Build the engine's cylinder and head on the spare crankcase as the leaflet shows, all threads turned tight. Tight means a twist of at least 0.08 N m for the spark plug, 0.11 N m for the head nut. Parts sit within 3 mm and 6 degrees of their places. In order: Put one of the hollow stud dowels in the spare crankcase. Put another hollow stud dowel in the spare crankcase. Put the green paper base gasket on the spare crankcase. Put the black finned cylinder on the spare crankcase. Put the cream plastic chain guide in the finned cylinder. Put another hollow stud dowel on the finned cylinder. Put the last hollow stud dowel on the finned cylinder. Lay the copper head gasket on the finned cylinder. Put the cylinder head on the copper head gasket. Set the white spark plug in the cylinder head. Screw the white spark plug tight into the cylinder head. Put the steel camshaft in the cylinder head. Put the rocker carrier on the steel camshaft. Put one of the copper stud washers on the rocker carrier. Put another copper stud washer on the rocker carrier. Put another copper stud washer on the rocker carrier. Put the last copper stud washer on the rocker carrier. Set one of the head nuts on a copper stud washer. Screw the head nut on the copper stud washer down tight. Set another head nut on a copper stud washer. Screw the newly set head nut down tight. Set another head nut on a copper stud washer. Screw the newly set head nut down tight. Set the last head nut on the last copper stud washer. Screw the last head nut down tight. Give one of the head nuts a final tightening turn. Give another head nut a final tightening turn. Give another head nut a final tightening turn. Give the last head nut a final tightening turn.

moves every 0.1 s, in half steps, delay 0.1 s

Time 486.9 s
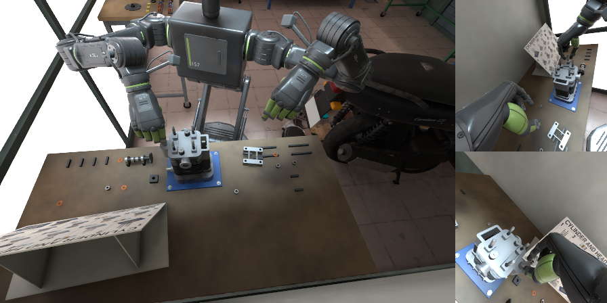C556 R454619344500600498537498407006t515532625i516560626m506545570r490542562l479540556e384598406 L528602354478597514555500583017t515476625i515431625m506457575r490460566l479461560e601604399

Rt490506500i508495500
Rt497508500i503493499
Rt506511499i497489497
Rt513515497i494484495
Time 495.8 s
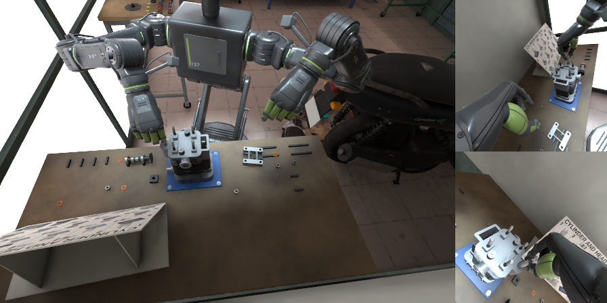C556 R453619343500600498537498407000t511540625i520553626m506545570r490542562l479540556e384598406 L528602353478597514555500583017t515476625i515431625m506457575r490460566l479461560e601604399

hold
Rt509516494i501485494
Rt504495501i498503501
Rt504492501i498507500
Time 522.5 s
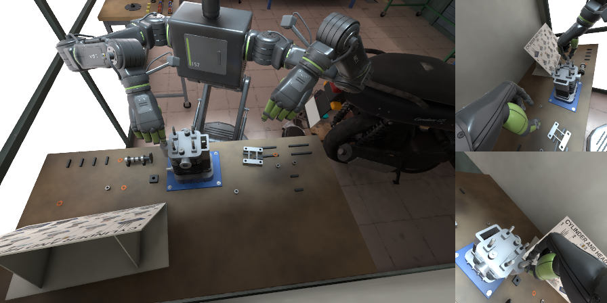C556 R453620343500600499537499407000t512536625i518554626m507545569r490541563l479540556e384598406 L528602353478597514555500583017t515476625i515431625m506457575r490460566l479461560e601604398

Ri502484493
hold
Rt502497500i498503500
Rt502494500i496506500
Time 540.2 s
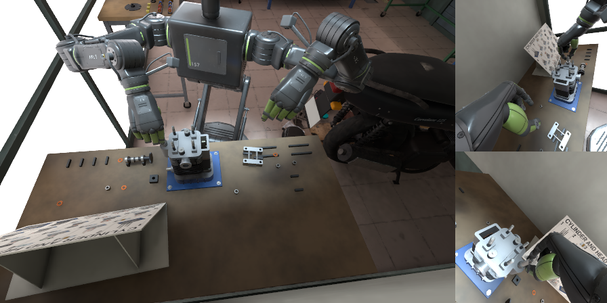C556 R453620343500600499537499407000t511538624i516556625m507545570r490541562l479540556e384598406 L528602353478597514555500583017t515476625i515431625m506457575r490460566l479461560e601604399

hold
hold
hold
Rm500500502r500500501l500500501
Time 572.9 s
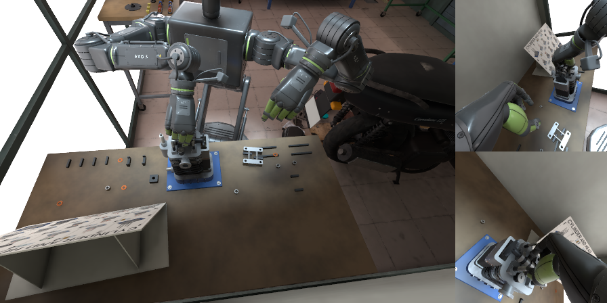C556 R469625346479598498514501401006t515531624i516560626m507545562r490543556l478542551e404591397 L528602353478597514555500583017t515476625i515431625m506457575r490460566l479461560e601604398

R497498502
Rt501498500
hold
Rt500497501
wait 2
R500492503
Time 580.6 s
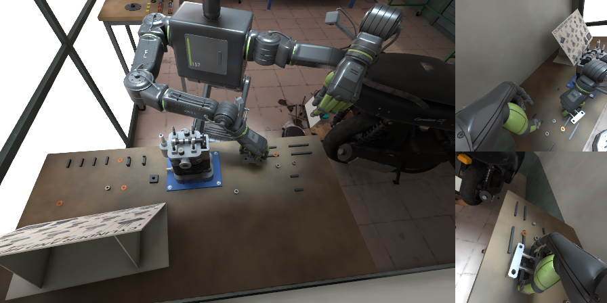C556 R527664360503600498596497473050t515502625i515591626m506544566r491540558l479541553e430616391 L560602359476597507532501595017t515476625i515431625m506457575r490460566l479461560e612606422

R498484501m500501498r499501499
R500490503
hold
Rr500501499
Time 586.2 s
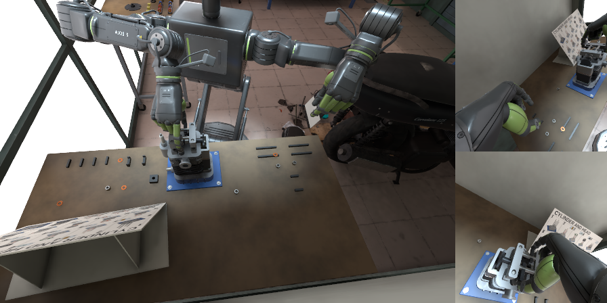C556 R468616346507600497494497400050t514502625i515591626m506545563r490543555l478541551e397574407 L560602359476597507532501595017t515476625i515431625m506457575r490460566l479461560e612606423

R500506503
R500506503
R500508503
R500508503
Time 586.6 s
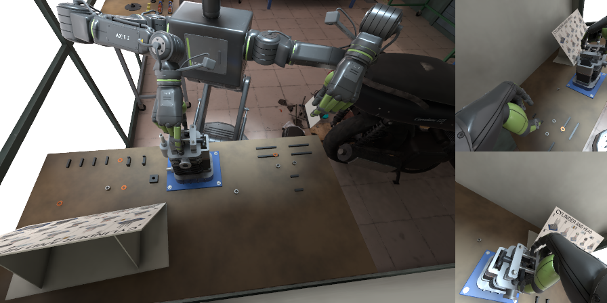C556 R468618346507600497494497400050t514502625i515591626m506545563r490543555l478541551e397575407 L560602359476597507532501595017t515476625i515431625m506457575r490460566l479461560e613606423

R498508501t503521499i501479499
R498506501
R500506503
hold
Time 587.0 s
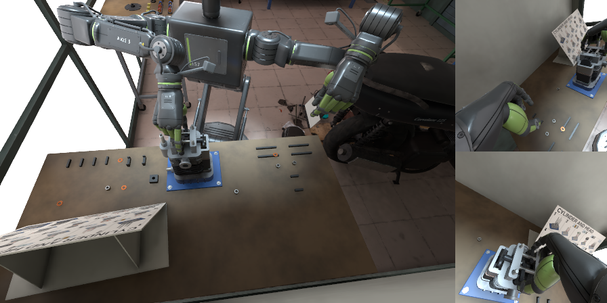C556 R468621346507600497494497400051t515502624i515590626m506545563r490543555l478541551e397576406 L560602359476597507532501595017t515476625i515431625m506457575r490460566l479461560e613606423

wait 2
R498502501t501511501i501490501
Rt500499500i500499500
Rt500498500i500502500
Rt500496500i500504500 L498498501
Rt500492500i500509500m500499503r500499502l500499501
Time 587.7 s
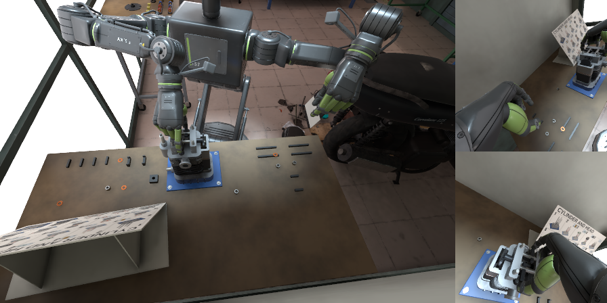C556 R468621346507600497494497400054t514500624i515593625m506545563r490543555l478541551e396577406 L560602359476597507532501595017t515476625i515431625m506457575r490460566l479461560e613606423

Rm500500506r500498506l501498505
Rt500496500i500504500m500499507r500499505l500499504
Rt501500500m500500506r500499503l500499503
Rm500500505r500499505l500499504
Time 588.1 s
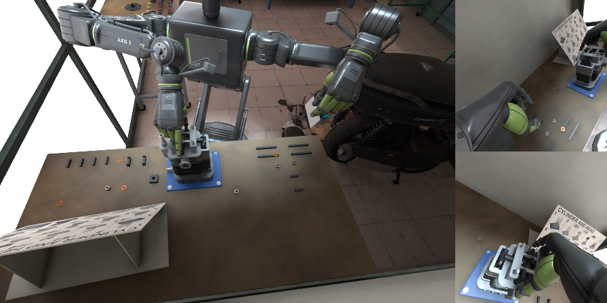C556 R468621346507600497494497400065t514492624i515601625m506544570r490541560l478540555e396577406 L560602359476597507532501595017t515476625i515431625m506457575r490460566l479461560e613606423

Rl501499504
Rm500500502r500500504l501500504
hold
R498492504m500500501
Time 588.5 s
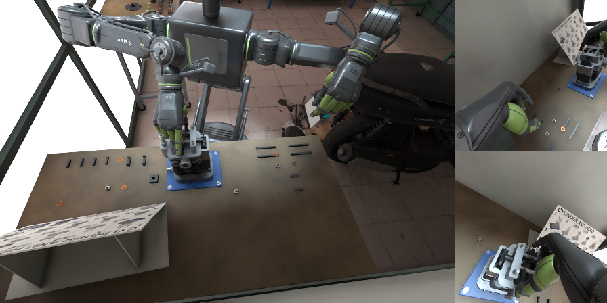C556 R468621346507600497494497400064t515493624i515601625m506544574r490540565l479539559e396577406 L560602359476597507532501595017t515476625i515431625m506457575r490460566l479461560e613606423

R498484504
R498468501
R498452501
R500448503e508474511
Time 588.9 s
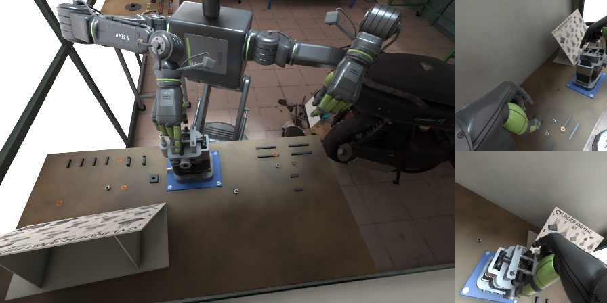C556 R468616346507600497494497400064t515493624i515601625m506544574r490540566l479539560e397576407 L560602359476597507532501595017t515476625i515431625m506457575r490460566l479461560e613606423

R500456503
R497470502
R497486502
hold
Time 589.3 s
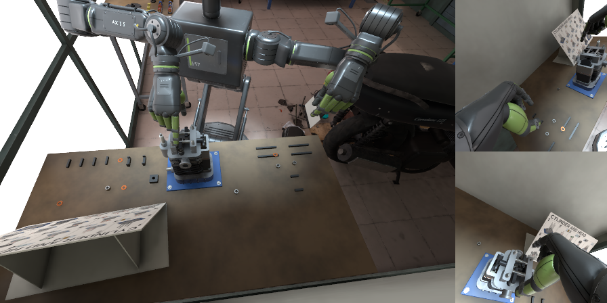C556 R468609346507600497494497400064t515493624i515601625m506544574r490540566l479539560e398571408 L560602359476597507532501595017t515476625i515431625m506457575r490460566l479461560e612606422

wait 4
Rt500499500i501501500
Rt500497499i501503499
Rt500495499i500504499
Ri500504499
hold
hold
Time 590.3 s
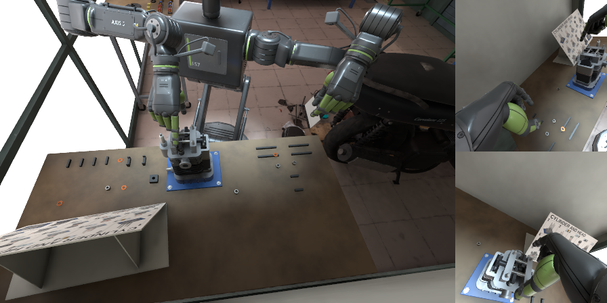C556 R468609346507600497494497400070t515489623i515604624m506544574r490540566l479539560e398571408 L560602359476597507532501595017t515476625i515431625m506457575r490460566l479461560e612606422

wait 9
R490486500500498500500t500506501i500497501
R479478496t500516501i500488501
R454500489500496500500t500515500i500488501
R432534483500494500500t500512495i500489497
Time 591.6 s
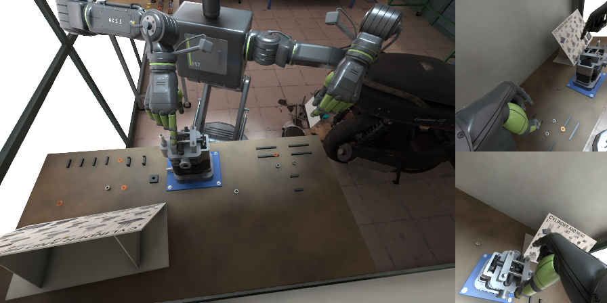C556 R466606345507600497495497400062t515495624i515599626m506544574r490540566l479539560e397571409 L560602359476597507532501595017t515476625i515431625m506457575r490460566l479461560e612606422

R419556478500494500500t500510489i500490489
R415564476500494500500t501511484i501488483e442544516
R418566477500494500500t501510487i501490486e444544519
R420564477500494500500t501513492i501490492e448544521
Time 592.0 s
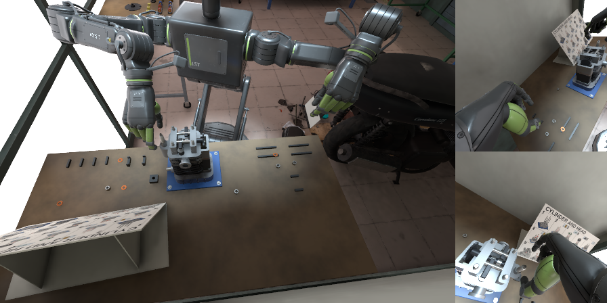C556 R450617341507600497499497400036t516512614i516581615m506544574r490540566l479539560e385580412 L560602359476597507532501595017t515476625i515431625m506457575r490460566l479461560e612606422

R422564479500494500500i501490498
R419564478500494500500t500505499i500494499
R419564478500494500500i500496500
R419566478500494500500t500499500
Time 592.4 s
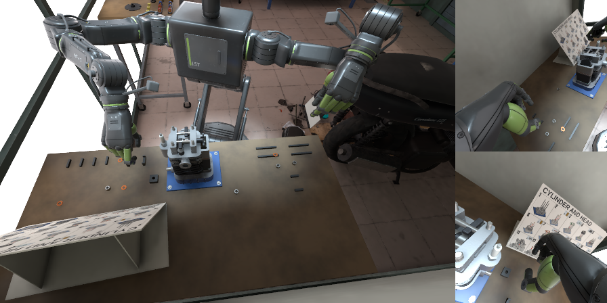C556 R433631336507600498504497400018t517524606i517570608m506544574r490540566l479539560e375590416 L560602359476597507532501595017t515476625i515431625m506457575r490460566l479461560e613606423

R424570479498494501500
R431576481498494501500i500499500e478540517
R445580486500494500500t500504499i501495498m500500498r500500499l500500499e484538512
R460580490500496500500t500502499i500498499m500500499r500500501l501500500e492536503
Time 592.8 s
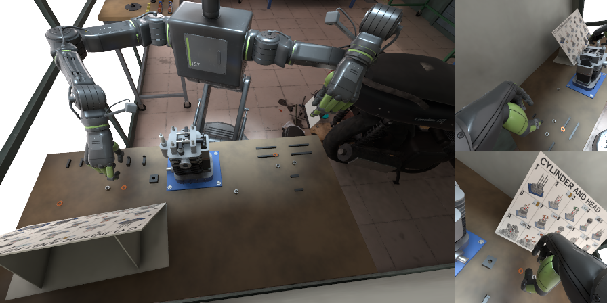C556 R416647331506600498508497400018t517523606i517568608m506544574r490540566l479539560e369600420 L560602359476597507532501595017t515476625i515431625m506457575r490460566l479461560e613606423

R478572497500496500500t501506498i501495498m500500498r500500498l500500498
R493558500t500500501i499502501m500500501r500500501l500500501
R498542501t500500501
R500526503l500500501
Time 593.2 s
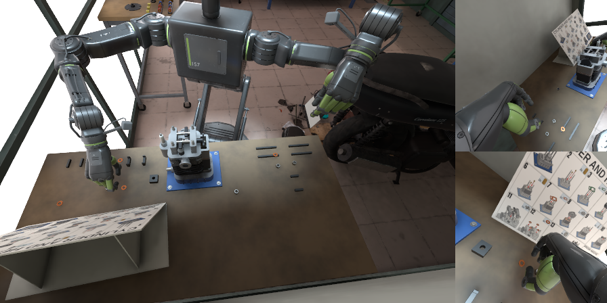C556 R410663329506600498511498401012t517527605i518565606m506544573r490540565l479539559e368607421 L560602359476597508532501595017t515476625i515431625m506457575r490460566l479461560e613606423

R500512503m500500501
R500502503i500501500
hold
hold
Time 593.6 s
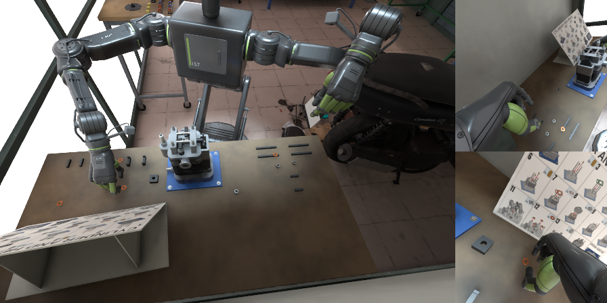C556 R410667329506600498511497401015t517526606i517568608m506544574r490540566l479539560e368609420 L560602359476597507532501595017t515476625i515431625m506457575r490460566l479461560e613606423

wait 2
R500500500
R499504498
R498506497
R498506497501500502500
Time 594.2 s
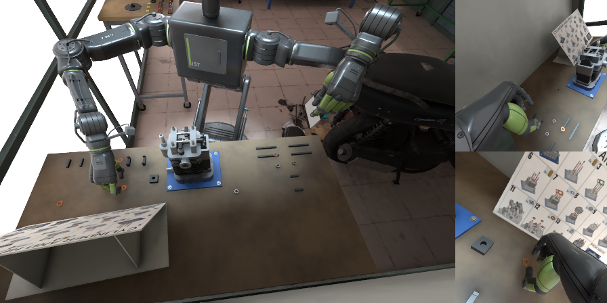C556 R411668329506600498511497401015t517526606i517568608m506544574r490540566l479539560e368609420 L560602359476597507532501595017t515476625i515431625m506457575r490460566l479461560e613606423

R500506497
R500506497
R499506498
R497506500500500500500
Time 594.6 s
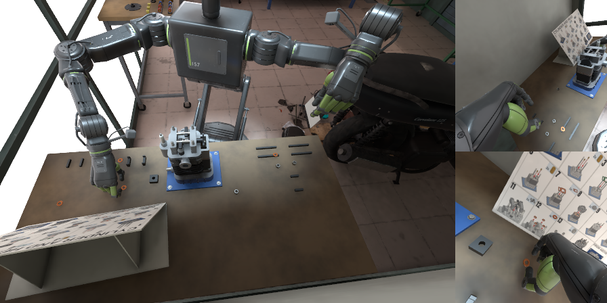C556 R411669328506600499511498401015t517526606i517568608m506544574r490540566l479539560e369610419 L560602359476597507532501595017t515476625i515431625m506457575r490460566l479461560e613606423

R498508501
R500508503
R500508503
R498506501
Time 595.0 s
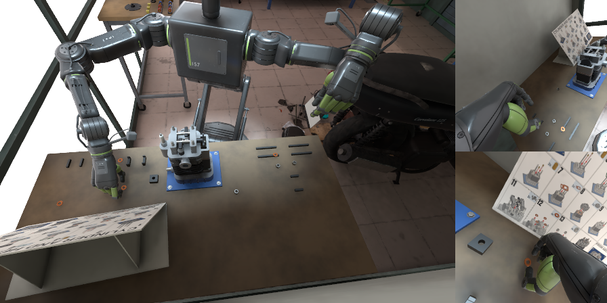C556 R411672327505600499511498401015t517526606i517568608m506544574r490540566l479539560e369611418 L560602359476597507532501595017t515476625i515431625m506457575r490460566l479461560e613606423

R498506501
R500506503
R500506503
R500504503
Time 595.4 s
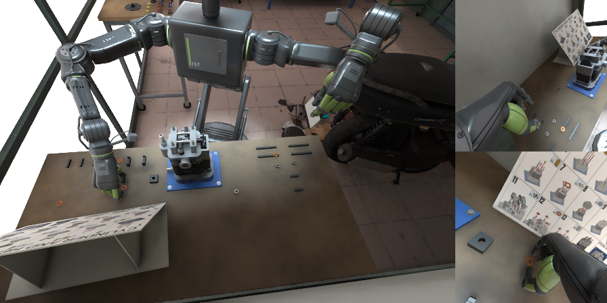C556 R411673327505600499511498401015t517526606i517568608m506544574r490540566l479539560e370612418 L560602359476597508532501595017t515476625i515431625m506457575r490460566l479461560e613606423

R498502501
hold
R498498501
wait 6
R500500503
Rt501505500i500496501
R500502503
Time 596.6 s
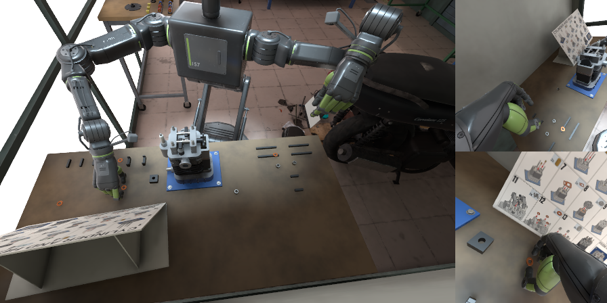C556 R411674327505600499511498401015t517526606i517568607m506544574r490540566l479539560e370612418 L560602359476597507532501595017t515476625i515431625m506457575r490460566l479461560e613606423

Ri501495500
Ri501495500
R498504504t500501500i501495500
Rt500501500i500495500
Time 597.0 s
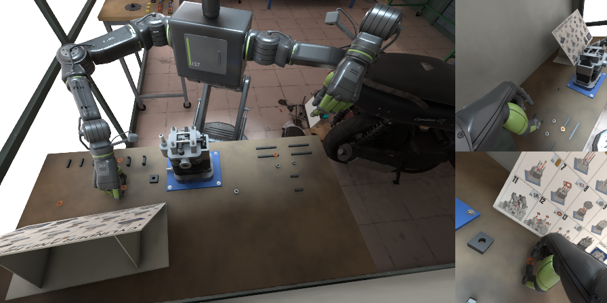C556 R411674327506600499511498401007t518531606i518563608m506544574r490540566l479539560e370612418 L560602359476597507532501595017t515476625i515431625m506457575r490460566l479461560e613606423

Rt500502500i500495500
Ri500498500
Rt500501499i500499499m500500499r500500499
Rt501504498i501497498m500500497r500500497l500500497
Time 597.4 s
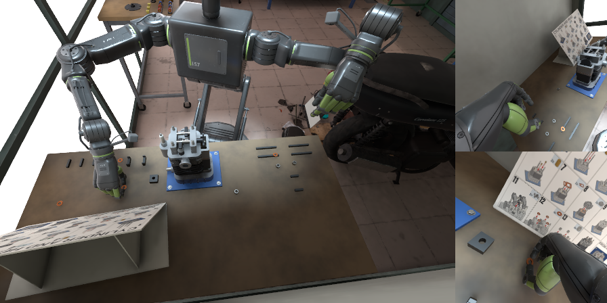C556 R411674327506600499511498401005t517531607i518559608m506544574r490540566l479539560e370612418 L560602359476597507532501595017t515476625i515431625m506457575r490460566l479461560e613606423

Ri501496498l501500497
Ri501495498m500500497r500500497
Rt500504498m500500497r500500497l501501497
Rm500500497
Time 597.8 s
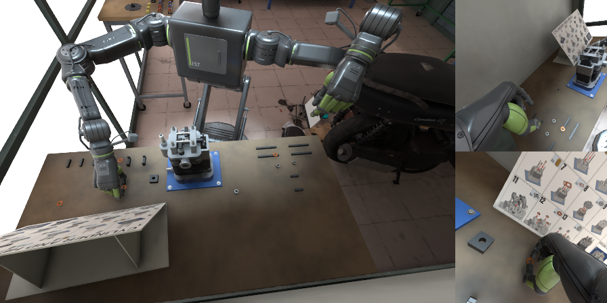C556 R411674327506600499511498401005t518532606i518560607m506544571r490540563l479539557e370612418 L560602359476597507532501595017t515476625i515431625m506457575r490460566l479461560e613606423

Rm500500497r500500497
R498498501m500500497r500500497l500500498
hold
R498494501m500500497r500501497l500500498
